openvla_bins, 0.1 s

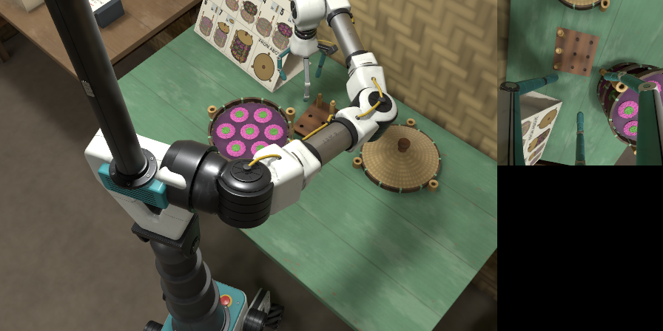R 161 -246 1685, 4 55 83, -82 49 -28, 103, tips 0 -55 199, 52 30 200, -50 29 199. Base. Camera 1494, -5 -54 -84

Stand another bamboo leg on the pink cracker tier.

138 127 142 129 126 125 120 128 131 128 125 126 128 130 126 128 128 128 128
